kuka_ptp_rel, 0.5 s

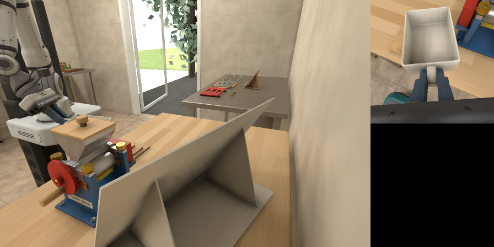R joints 46 7 139 65 40 -126, 409 -175 999, 56 26 -79, 44 -90 1, 14. Torso joints 498. Base. Camera 1023 -554 1245, -39 83 -39, 91 41 -2

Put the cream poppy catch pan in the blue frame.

PTP_REL {A1 11.68, A2 9.24, A3 -1.47, A4 18.51, A5 1.13, A6 -14.33}
GRIP(0.4)
